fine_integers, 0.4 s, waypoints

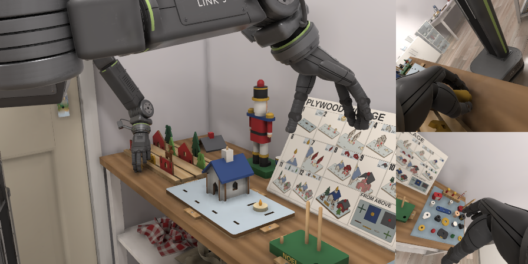R 500 -400 1117, 0 0 -100, 100 0 0, 81, tips 13 -10 103, 18 89 104, 3 90 105, -11 90 102, -24 88 86. L 273 446 773, 0 0 -100, 17 99 0, 18, tips 13 -24 104, 20 -54 106, 5 -56 105, -8 -34 54, -18 -33 49. Base. Camera 203 -954 1280, 19 94 -27, 98 -21 -4
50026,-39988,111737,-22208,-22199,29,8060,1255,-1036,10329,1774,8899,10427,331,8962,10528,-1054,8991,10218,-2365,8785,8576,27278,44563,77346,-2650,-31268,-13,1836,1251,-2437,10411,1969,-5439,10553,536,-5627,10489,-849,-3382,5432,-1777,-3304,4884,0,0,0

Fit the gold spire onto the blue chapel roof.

50037,-39971,111737,-22202,-22194,25,8060,1252,-1034,10329,1776,8898,10428,330,8961,10529,-1056,8989,10218,-2366,8784,8577,27242,44498,78499,-2649,-31268,-11,266,1342,-3405,10143,1969,-4839,10353,539,-5132,10370,-846,-3380,5112,-1764,-3307,4602,-3,-4,-3
